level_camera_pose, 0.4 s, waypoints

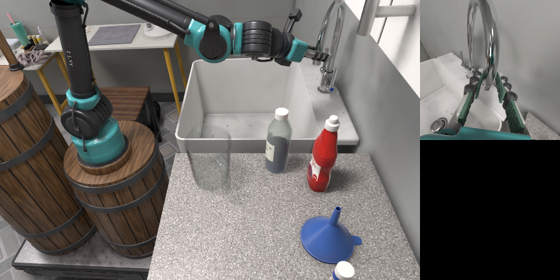R 291 415 793, 79 42 44, 48 1 -88, 29. Camera 961, -5 68 73, 100 7 0
R573604448579542544548501412029

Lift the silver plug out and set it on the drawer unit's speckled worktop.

R573604448580542543548500412050
